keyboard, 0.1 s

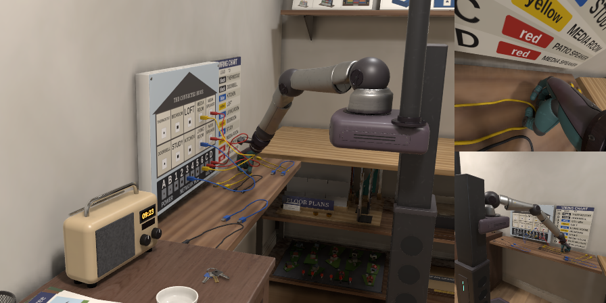R 79 628 2174, -5 100 -3, -53 0 85, 8, tips 17 31 106, 18 63 108, 6 43 75, -10 40 66, -22 39 60. Base. Camera 624, 0 24 97, 100 -1 0

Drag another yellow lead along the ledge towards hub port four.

> x7 thumb 0 3 0 index 0 -3 0
